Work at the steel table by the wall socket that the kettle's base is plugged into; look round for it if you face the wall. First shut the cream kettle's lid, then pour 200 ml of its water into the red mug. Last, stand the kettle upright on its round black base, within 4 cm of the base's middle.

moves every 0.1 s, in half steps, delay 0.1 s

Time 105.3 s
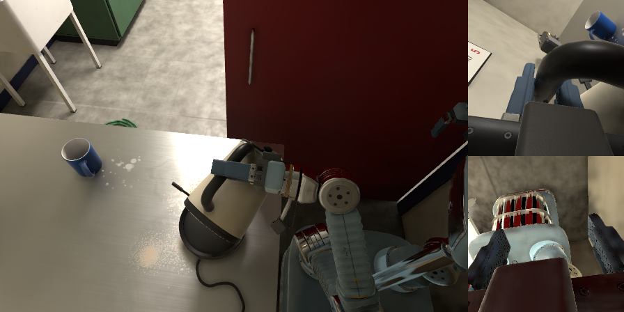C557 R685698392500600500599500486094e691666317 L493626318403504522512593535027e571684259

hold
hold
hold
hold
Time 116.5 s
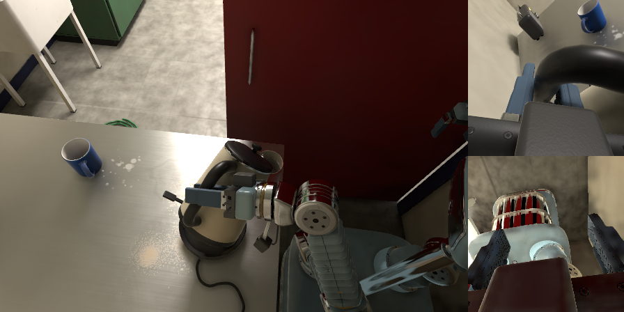C557 R685698392500600500599500486094e691666317 L480631305405524520531571564027e565683261

L475530467529476481500
L476530465532476482500
L475530463532476482500
L476530460532476484500
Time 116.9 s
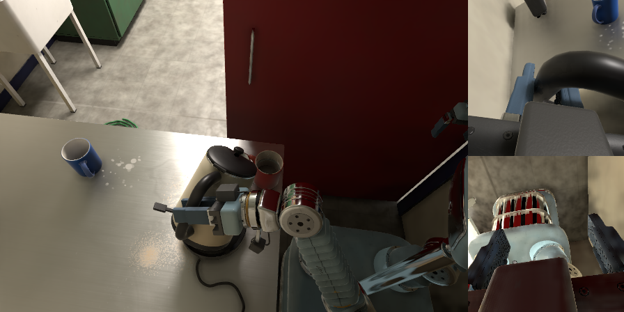C557 R685698392500600500599500486094e691666317 L474638299406532510526554580027e567682261

L476530458532478484500
L477530457533478486500
L487532460536482487500
L498536464538484488500
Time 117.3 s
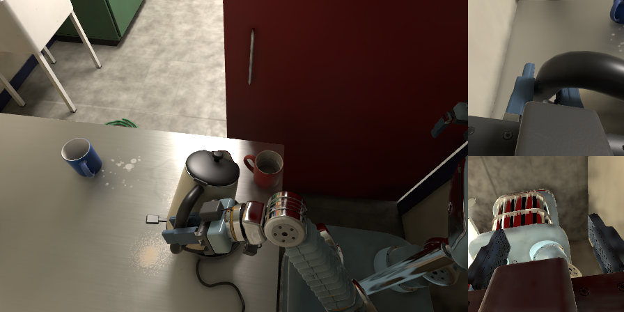C557 R685698392500600500599500486094e691666317 L469645291408538503517535592027e568682261

L511538469541488489500
L518538475541490489500
L523534482544494490500
L524528485542496491500
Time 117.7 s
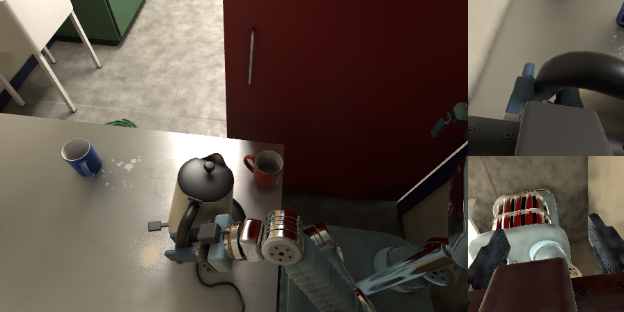C557 R685698392500600500599500486094e691666317 L472654286410543508512508599027e572687256

L521522489532498493500e506528473
L516514491e503520481
Le500512489
hold
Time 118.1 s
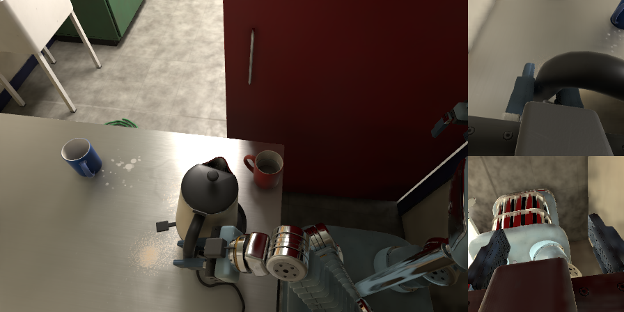C557 R685698392500600500599500486094e691666317 L474658285411544510511501599027e573691252

hold
hold
hold
hold
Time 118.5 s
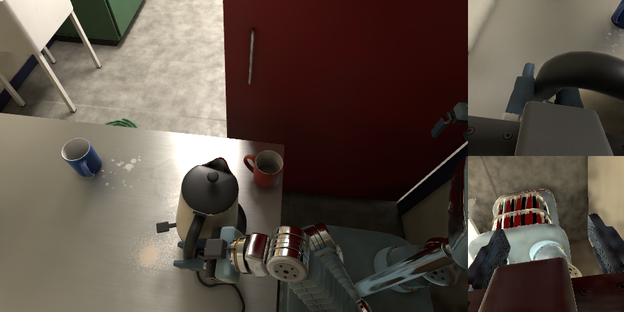C557 R685698392500600500599500486094e691666317 L474658285411544510511500599027e573691252

hold
L500494500507500495500
L497492499506500489500
L497490499504500483500
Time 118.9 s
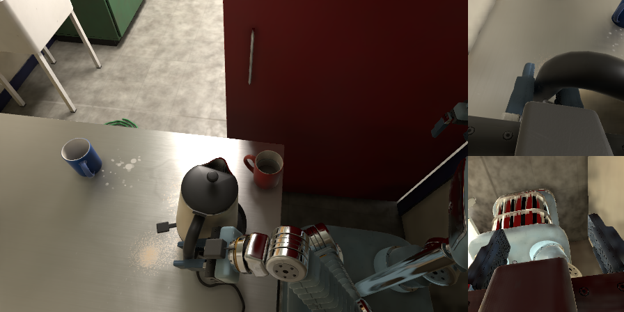C557 R685698392500600500599500486094e691666317 L473658285413548510512501599027e572690253

L502486499504498483500
L512492497506498489500
L519500494
L517502495512500497500
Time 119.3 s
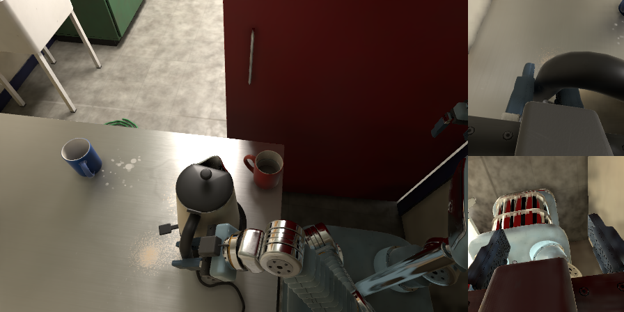C557 R685698392500600500599500486094e691666317 L474658284416553508511501599027e571687256

hold
hold
hold
L504492500510500498500
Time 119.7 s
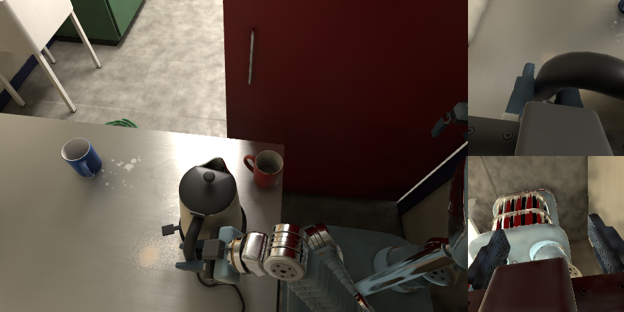C557 R685698392500600500599500486094e691666317 L475658284416553509511500599027e571688255

hold
hold
L504496498510500498500
L504500498
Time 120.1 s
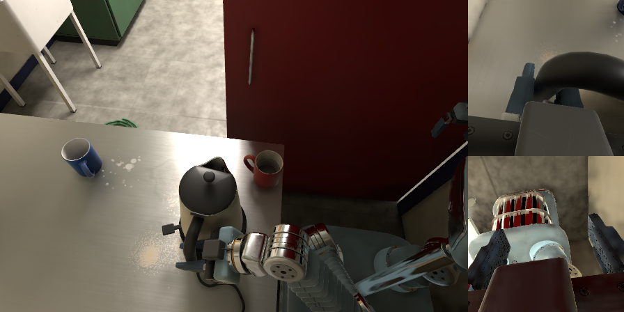C557 R685698392500600500599500486094e691666317 L475658284416553510511498599027e571688255

L504504498
L503504501
L504504500
L504504500
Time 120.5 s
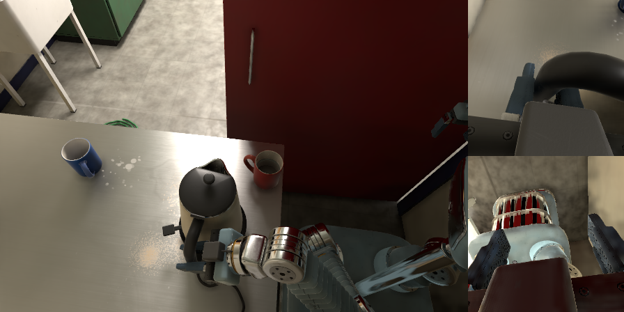C557 R685698392500600500599500486094e691666317 L475661284416553511511498599027e572689254

L504506498
L503506501
L503506501
L504504500
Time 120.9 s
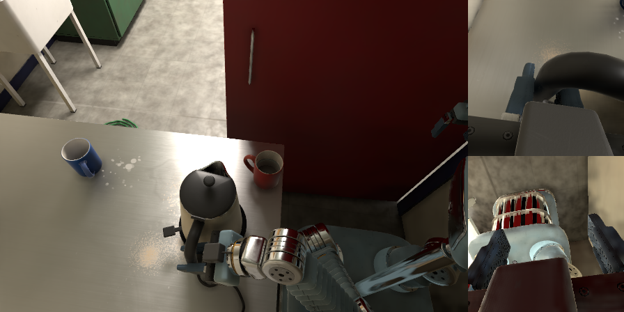C557 R685698392500600500599500486094e691666317 L475663284416553511511498599027e573690253

L504504498
L504504498
L503506501
L503492501
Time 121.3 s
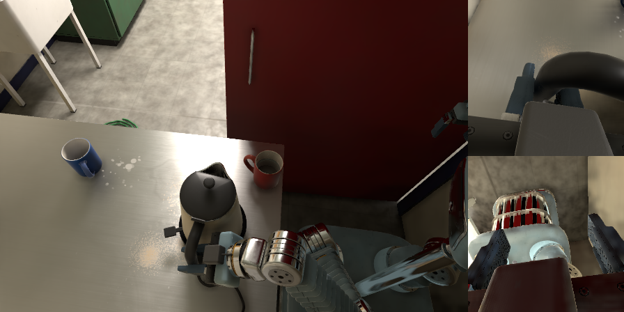C557 R685698392500600500599500486094e691666317 L476664284416553511511496599027e573691252

hold
hold
L504492498508500499500
hold
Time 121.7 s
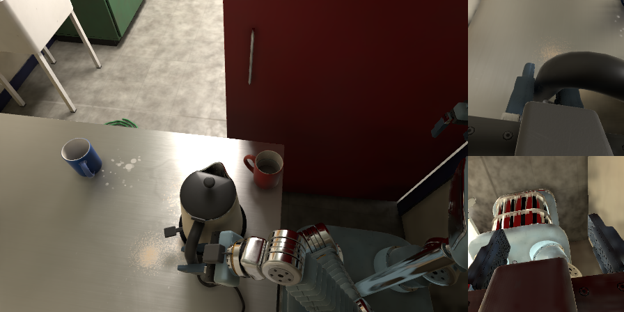C557 R685698392500600500599500486094e691666317 L475664284416554511511497599027e573690252

hold
L503496501500500500512
hold
L501500502
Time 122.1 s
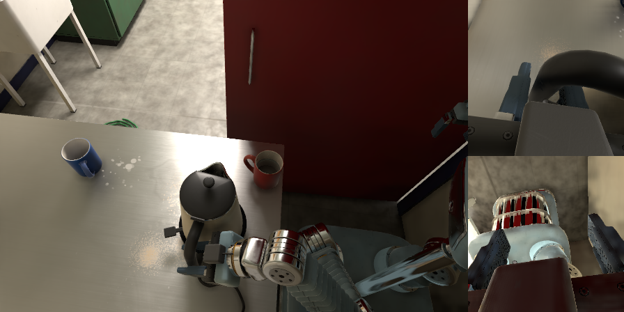C557 R685698392500600500599500486094e691666317 L476663284416554510511498599039e573690253

hold
L506496499500500500519
L524486496
L547470493498502501500
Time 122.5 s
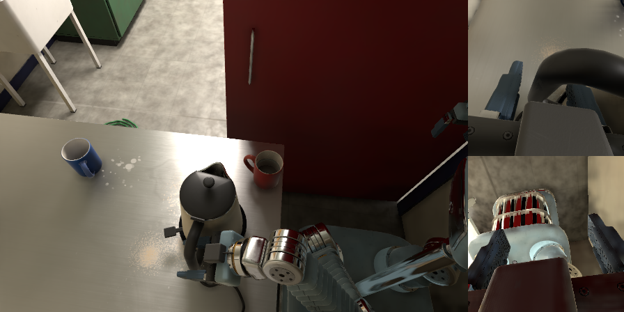C557 R685698392500600500599500486094e691666317 L477663284416554511511498599058e574690253

L568452491498502501500
L580440490497502499500
L587434489497502499500
L580438490
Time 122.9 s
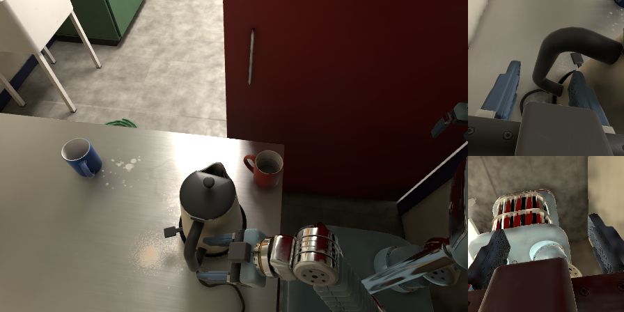C557 R685698392500600500599500486094e691666317 L491653282416554511513499599058e580688255

L566450491
L541466495
L519482498
hold
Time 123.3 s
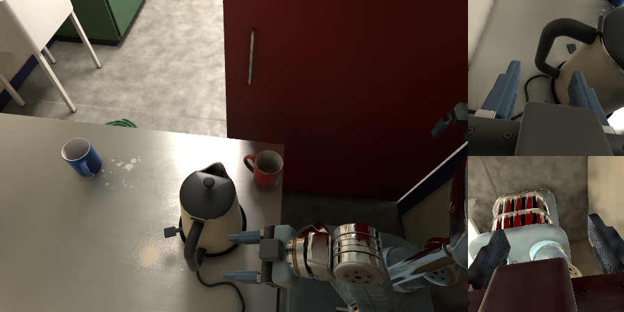C557 R685698392500600500599500486094e691666317 L501646281416554511513500599058e583685259

L499498498
hold
hold
hold
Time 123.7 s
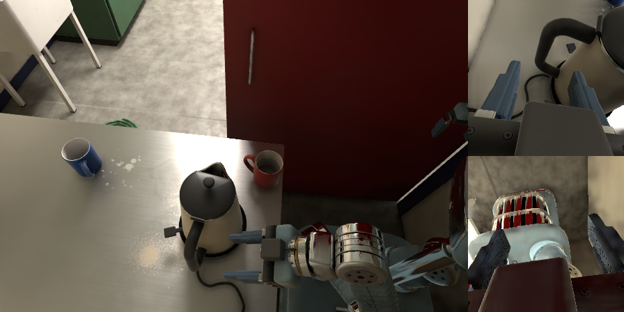C557 R685698392500600500599500486094e691666317 L501646281417554511513500599058e583685259

hold
L498500501
hold
hold
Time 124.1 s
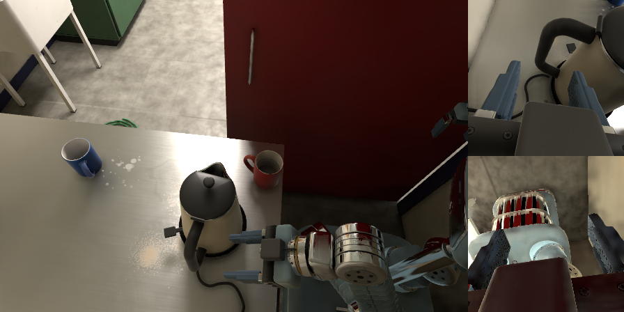C557 R685698392500600500599500486094e691666317 L501646281417554511513500599058e583685259

hold
hold
hold
hold
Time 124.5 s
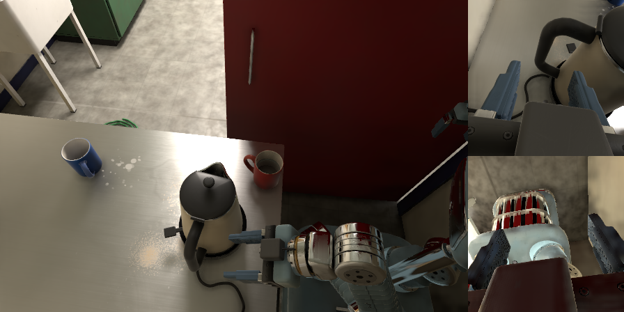C557 R685698392500600500599500486094e691666317 L501646281417554511513500599058e583685258

hold
hold
hold
hold
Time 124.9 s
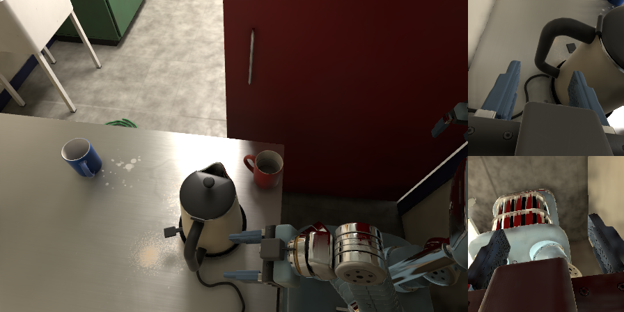C557 R685698392500600500599500486094e691666317 L501646281417554511513500599058e583685259

hold
hold
hold
hold
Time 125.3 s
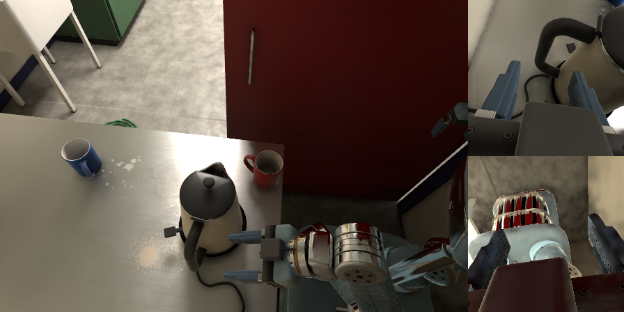C557 R685698392500600500599500486094e691666317 L501646281417554511513500599058e583685259

hold
hold
hold
hold
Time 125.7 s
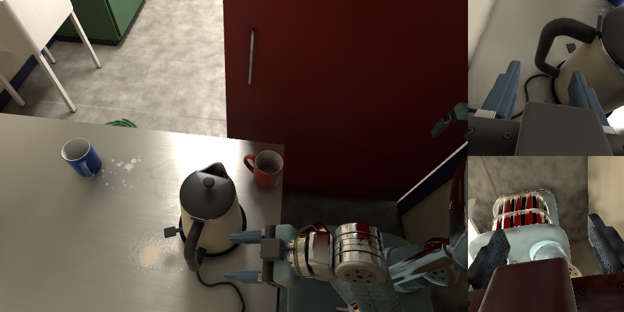C557 R685698392500600500599500486094e691666317 L501646281417554511513500599058e583685259

done
